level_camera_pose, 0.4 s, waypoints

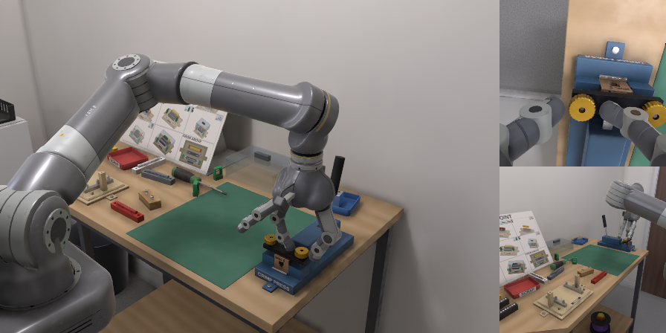R 104 547 808, 0 100 0, -81 0 59, 34, tips 0 -30 176, 30 125 157, 0 27 178, -30 124 157. Camera 637, 0 42 91, 100 0 0
R526637452500600500419500559034t500500500i500500500m500500500r500500500

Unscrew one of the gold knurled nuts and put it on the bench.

R526637452500600500426500567009t500509498i500495504m500489497r500496504
